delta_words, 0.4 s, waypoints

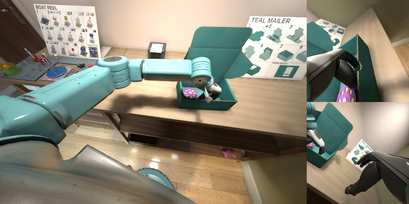R 455 231 142, 6 94 34, 16 -34 93, 81, tips 15 -1 124, 21 94 125, 4 95 125. L 257 411 300, 0 100 0, -94 0 -34, 51, tips 15 -11 125, 22 -78 125, 4 -78 125. Base. Camera 1230, 0 81 58, 100 0 0

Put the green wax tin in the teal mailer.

R right 0 close 1t500500500i500499500m500500500 L right 0 tipaway 0 open 9t500505500i500494500m500493500 B500500500
